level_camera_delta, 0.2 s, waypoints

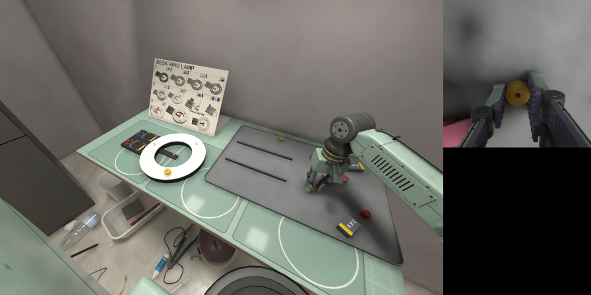R 320 493 338, 0 100 0, -97 0 22, 22. Base. Head 28 43. Camera 520, 0 68 73, 100 0 0

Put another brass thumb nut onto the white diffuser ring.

R497482501500501500490 B499500500
